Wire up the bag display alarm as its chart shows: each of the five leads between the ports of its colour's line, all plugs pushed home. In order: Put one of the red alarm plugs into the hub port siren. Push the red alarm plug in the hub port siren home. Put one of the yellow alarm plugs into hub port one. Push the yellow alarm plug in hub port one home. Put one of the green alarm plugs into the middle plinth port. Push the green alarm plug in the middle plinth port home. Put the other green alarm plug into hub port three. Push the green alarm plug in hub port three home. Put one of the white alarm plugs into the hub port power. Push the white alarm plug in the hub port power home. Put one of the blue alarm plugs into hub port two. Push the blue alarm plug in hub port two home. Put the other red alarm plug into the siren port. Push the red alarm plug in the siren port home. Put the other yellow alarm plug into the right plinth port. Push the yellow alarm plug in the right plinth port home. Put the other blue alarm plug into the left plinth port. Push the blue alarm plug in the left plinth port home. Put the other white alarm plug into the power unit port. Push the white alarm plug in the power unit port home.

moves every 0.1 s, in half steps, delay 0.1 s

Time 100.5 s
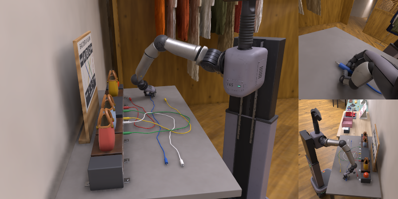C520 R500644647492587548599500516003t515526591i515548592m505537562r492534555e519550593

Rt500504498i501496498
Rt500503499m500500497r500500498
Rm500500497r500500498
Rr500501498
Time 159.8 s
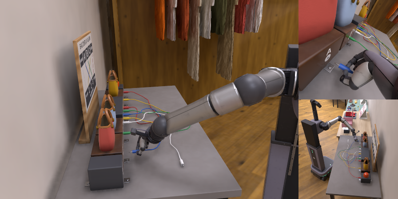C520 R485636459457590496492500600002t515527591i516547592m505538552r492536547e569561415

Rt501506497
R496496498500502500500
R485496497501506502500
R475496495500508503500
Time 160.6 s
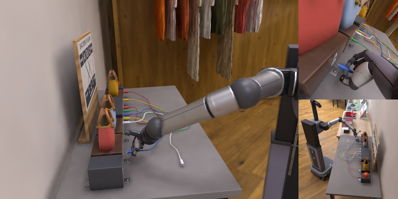C520 R480636459456590498495500600002t515527590i516547592m505538552r492536547e567564417

R477498498
R479498497t502507497i501493496
Rt502508497i501492496
Rt503509496i501491495
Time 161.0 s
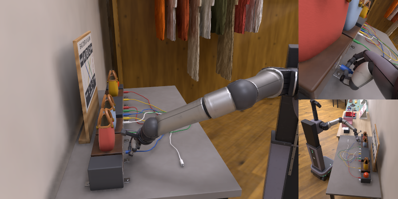C520 R477636459456590498496500600002t514528590i517547592m505538552r492536547e564566419

R495498497t503511495i501490493
Rt503512495i501488493
Rt503512494i501488492
Ri503488493
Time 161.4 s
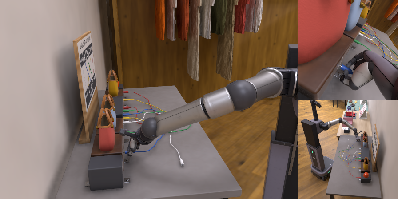C520 R476636458456590498495500600002t514528590i515547592m505538552r492536547e564566419

hold
R499498498t504516492i504485490
R502498499t504517491i504484489
hold
R496498498
R493498498
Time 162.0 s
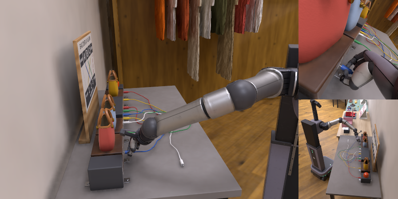C520 R476636458456590498495500600002t515528590i515546592m505538552r492536547e564566419

R487498498
R486500496
hold
hold
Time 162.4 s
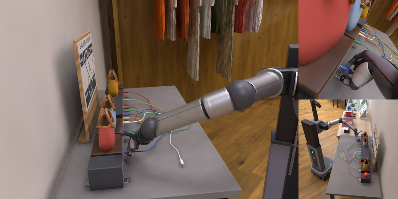C520 R476636458456590498496500600001t514528590i515547592m505538552r492536547e563566420

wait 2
R496498498t502509496i502491495
R502498499t500501500i500499500
R507498499t500498500i499501500
R514500498t500497500i499503500
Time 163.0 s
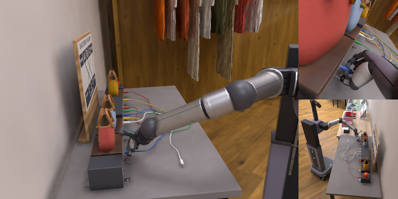C520 R475635458455589498495500600002t513528590i516547592m505538552r492536547e564566419

R528500499t500496500i499504500
R543500500t500494501i499508499m500499502r500499502
R538498501t500497500m500500505r500499504
Rt501500500i500503499m500500505r500499504
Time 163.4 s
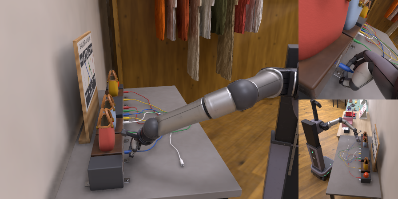C520 R479636458455589498495500600011t513522590i515554592m505537554r492535548e567564417

Rt501502500m500500505r500499505
Rt501503500i500496500m500499506r500499505
R503498500t500505500
Rt500504500i500496500
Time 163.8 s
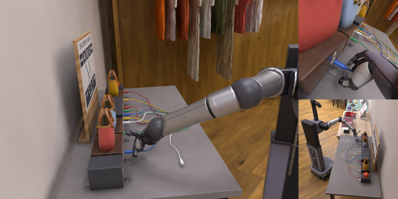C520 R481636458456590498495500600009t514524590i515554591m505537560r492534554e567564416

Ri500495500
Rt500502500
Ri500495500
Rt500499500i500495500
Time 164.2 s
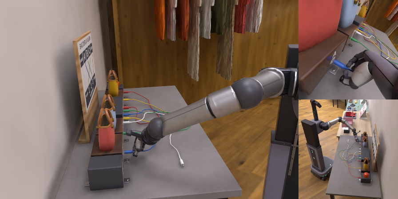C520 R481636458456590498495500600002t514528590i515549592m505536562r492534556e567564416

Rt500497500i501495500
Rt500500499i500499500
Rt501504499i501498498m500500499r500500499
Rt501509497i501494496m500500497r500500497
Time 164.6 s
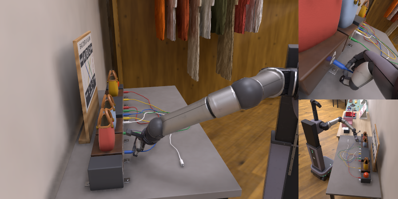C520 R481636458456590498495500600001t514527590i516545592m505536562r492534556e567564416

Rt501510496i502492495
Rt501509496i502492495m500500497r500500498
Rm500500497r500500498
Rt501509496i500491495r500500498
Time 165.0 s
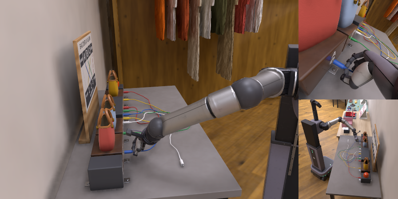C520 R481636458456590498495500600000t515531589i516544591m505536559r492534553e567564416

R501498502t501506498i501494497m500500497r500500498
Rt501503499i501496498r500500498
R496496501t501504499m500500497r500500498
R490496498r500501498
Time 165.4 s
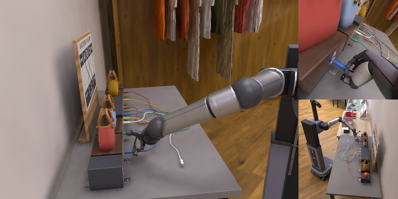C520 R481636458456590498495500600000t514531590i516545592m505537555r492534550e567564416

R486496496t501505498i501495497m500501498
R482496494i501494497r500501499
R478498496t502507497i501493496r499501499
R474498494i501492496
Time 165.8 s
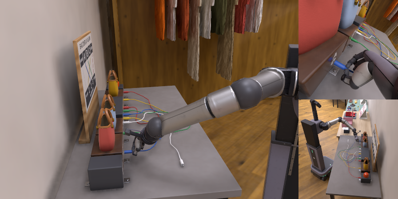C520 R480635458456590498496500600000t513531590i516545592m505537553r492535548e566564417

Rt502508496i501491495r500501499
Rt503509495i502490494
R495498497
R503498497
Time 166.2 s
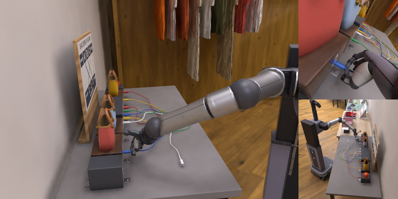C520 R479636458456590498496500600000t513531590i516545592m505538553r492536547e566565418

R507498499
hold
hold
hold
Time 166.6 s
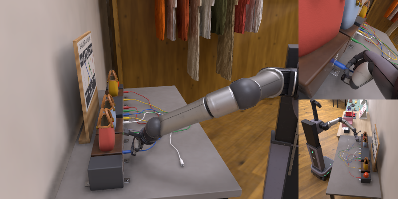C520 R480636458455590498495500600000t514531590i516545592m505537553r492536547e566564417

Rt502506497i502493496
Rt501504499i501495498
hold
Rt500501499i498498498m500500502r500499502
Rt500495500i499506499m500499506r500498505
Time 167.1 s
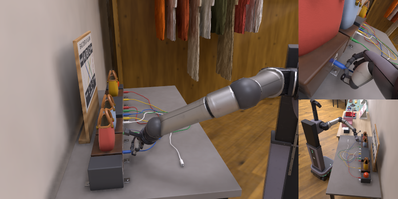C520 R480635458456590498495500600000t514531590i516545592m505537553r492536547e567564417

Rt500491501i498512499m500499507r500499506
Rt500491501i498512500m500499506r500499505
Rt500495500i499507500m500500504r500499504
Ri500502500
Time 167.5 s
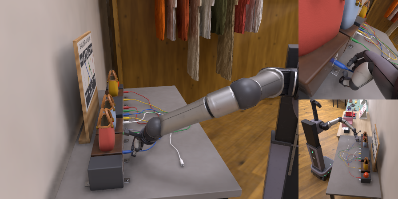C520 R480636458456590498495500600011t514522591i514557592m505536561r492534554e567564417

hold
R504494502
R510478502
R518460503500494500500
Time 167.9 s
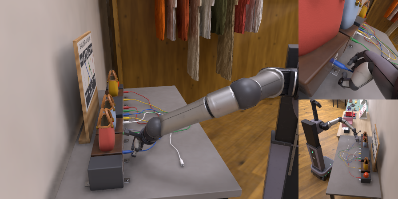C520 R480635458456590498495500600013t514522590i514558592m505536562r492534555e567563417

R531450502500476500500
R542448503500456500500
R556458504500440500500
R564466503500432503500
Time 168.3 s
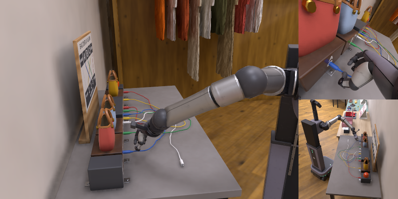C520 R485628458457590490477500597013t514522590i514557592m505536562r492534555e571550417

R569476504500430503500
R571484499500430503500
R572490498498428501500
R571494497498428501500
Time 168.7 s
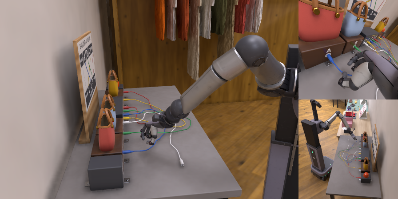C520 R496625459462589475443499582013t514522590i514557592m505536562r492534555e572531429

R573496495497428500500
R573498495497428500500e486444618
R573500495497428500500
R573504495497428500500
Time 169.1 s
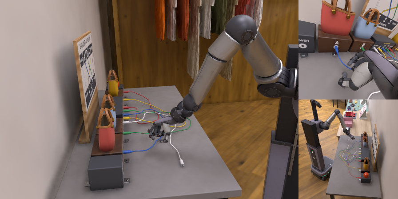C520 R505624458473589463419500559013t514522590i514557592m505536562r492534555e570523443

R571506494496428501500e487486586
R570510495496428501500e484498551
R570516495497428500500e478514527
R567522495497430500500e468528509
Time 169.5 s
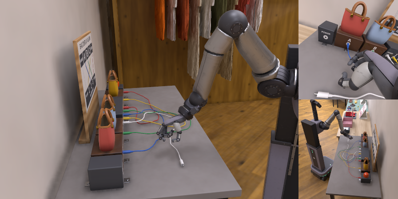C520 R518625457490588454402499519013t514522590i514557592m505536562r492534555e567520458

R554536495497434497500e454544502
R537546497497442497500e447554506
R521540500499458498500
hold
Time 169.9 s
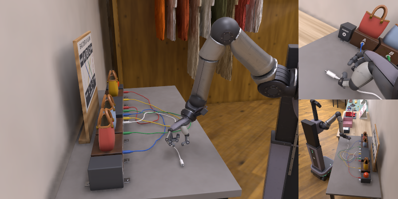C520 R525632457507588452401500487013t514522590i514557592m505536562r492534555e560527459

hold
hold
hold
hold
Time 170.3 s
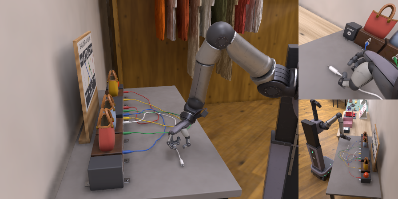C520 R526633457509588453402500483013t514522590i514557592m505536562r492534555e559528459

hold
hold
R500498497
hold
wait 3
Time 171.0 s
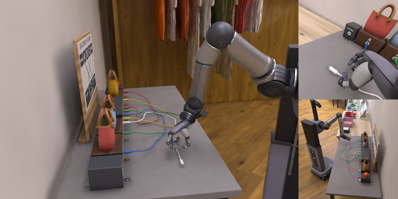C520 R525633456509588453402500483013t514522590i514557592m505536562r492534555e559528459

R504514483
R505528469
R507546459
R506554461
R505552472
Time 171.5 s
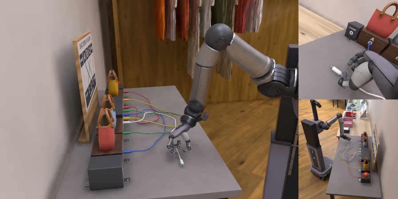C520 R526637452509588453402500483013t514522590i514557592m505536562r492534555e556532459

R504544483
R503528492498500501500
R503514497
hold
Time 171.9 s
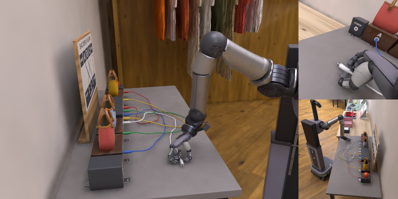C520 R526644449508587452402500483012t514522590i514557591m505536562r492534555e553536460

Rt500504500i500496500
Rt500505500i500495500
hold
Ri501495500
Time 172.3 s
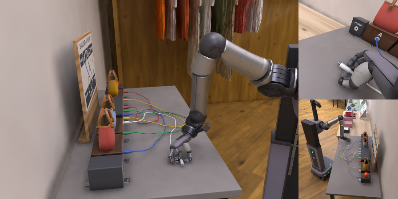C520 R526644449508587452402500483007t515525590i515554591m506536562r492534555e553536460

hold
Rt499502500i500496500
Ri500496500
Rt500498500i499500500
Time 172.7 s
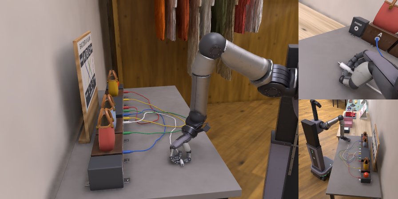C520 R526644449508587452402500483003t515527590i515549591m506536562r492534555e553536460

Rt500501499i501497499m500500499r500500499
Rt500505498i501495497m500500497r500500498
Ri501494498r500500497
Rm500500497
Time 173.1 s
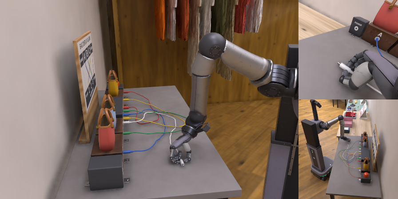C520 R526644449508587452402500483002t515527589i516548591m506536560r492534554e553536460

Rt500503499i501497499m500500497r500500498
Rt500504499i501496499r500500498
Rt500505499i501496498m500500497r500500498
Rt500505498r500500498
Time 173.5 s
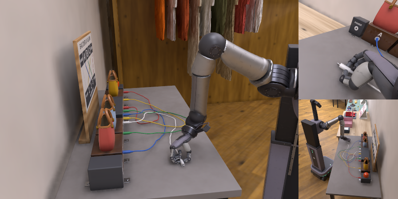C520 R526644449508587452402500483002t515527590i516547591m506536557r492534551e553536460

R502498499i500495497m500500497r500500498
R503484500r500501498
R504466499m500501498
R507446499t500503499i501497499r500501499
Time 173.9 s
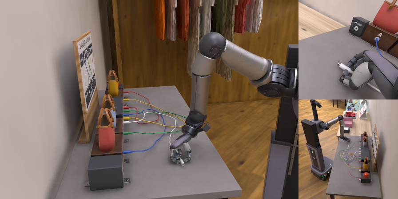C520 R526643450508587452402500483002t515527590i515547591m506537554r492535548e554535459

R510438499t500502500i500498500m500501501r500501500
R508450501i500498499m500500502
Rm500500503r500500501
Rr500500502
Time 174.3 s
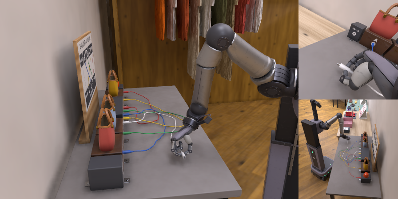C520 R528635450508587452402500483003t515527590i515548592m506537555r492535549e559528457

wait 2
R502498499
R500494497t501503498i501497498m500499501
R496478495500504500500t501505498i501495498m500500499r500500499
R489458494500510500500m500500498r500500498
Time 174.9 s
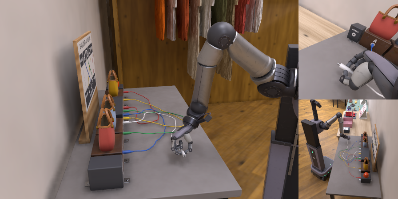C520 R527634450508587452402500483003t515527590i516548591m506537557r492535550e560527457

R477454486502528499500t500506498i501494498
R463458476503548500500i501494497m500500498r500501498
R455472470503564500500
R450480467503572500500
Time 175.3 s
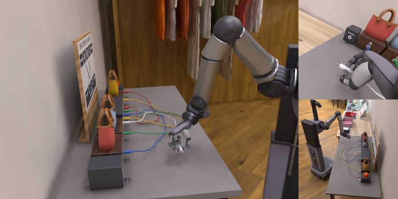C520 R523628447501588452400500498002t514527590i516547592m506537554r492536548e567522452

R447488466503574500500t501507497i501493496m500501499
R446492465503574500500t501509496i501492495
R447496464503574500500t502510496i502491495
R446498462502574499500t502511495i502490494
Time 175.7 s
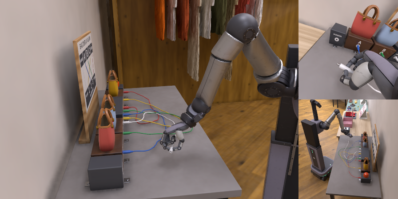C520 R514626443483589457407500537002t514528590i515547592m506538553r492536547e574523437

R448500461502574499500t502512494i503489493
R448500461502574499500
R448502461502574499500
R446504459502574499500
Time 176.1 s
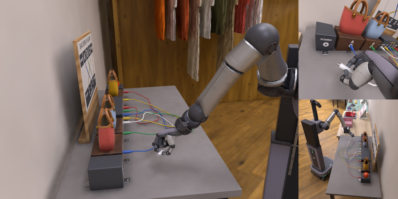C520 R505626439470589466425500567001t514528590i515547592m506538553r492536547e580529424

R446508459500574497500e536630410
R448512458500574497500e515632434
R449518462500574497500
R450524467502570499500
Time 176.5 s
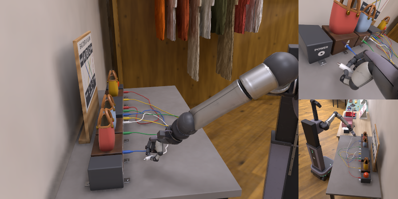C520 R496627433461590481457501590001t514528590i515547592m506538553r492536547e586548409

R453536477503552500500
R460544484
R472536492
hold
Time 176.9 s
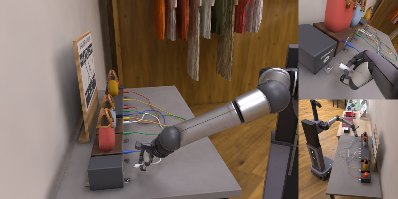C520 R487634429457590495488500599001t514528590i515547592m506538553r492536547e579567408

Rt502508496i502492495r500500499
Rt501505498i501495497
hold
hold
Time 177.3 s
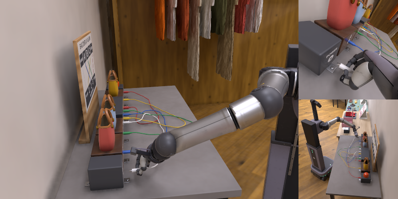C520 R486635429457590495489500599002t515528590i516547592m506538553r492536547e578568408

R501498502
hold
hold
hold
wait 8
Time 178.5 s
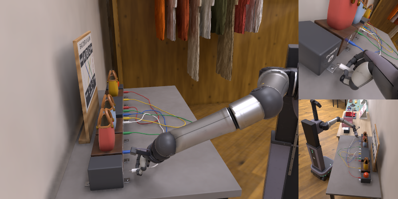C520 R486636429457590495488500599002t514528590i515547592m506538553r492536546e578568408

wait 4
R490500501500510500500
R479502500500518500500
R473502502
R474500501
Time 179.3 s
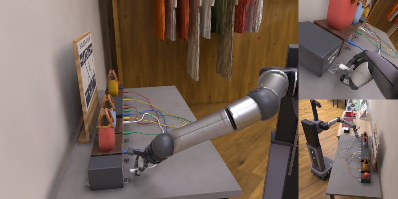C520 R483636429457590498495500600002t514528590i515547592m506538553r492536546e574570410

R479498500
R482496497498502501500
R482498497
R482498497
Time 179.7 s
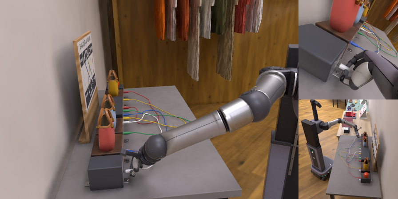C520 R480636428457590499497500600002t514528590i515547592m506538553r492536546e571572413

R485498497t502506497i502493496
Rt502508497i502492496
Rt502509497i501491495
R497498500t503510496i501489494
